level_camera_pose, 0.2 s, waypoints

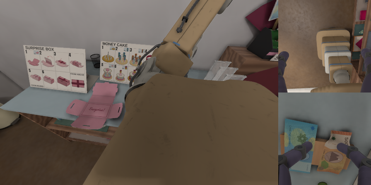R 266 445 503, 0 100 0, -100 0 8, 44, tips 0 -30 146, 0 30 147. L -388 209 -128, 0 100 0, 18 0 98, 126, tips 0 75 146, 0 -74 147. Base. Head -80 46. Camera 1346, 0 72 69, 100 0 0
R566611376500600500400500508044t500500500i500500500 L403552218500600500518500598126t500500500i500500500 B500500500 E500500

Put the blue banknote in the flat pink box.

R575611380500600500401500512044t500499500
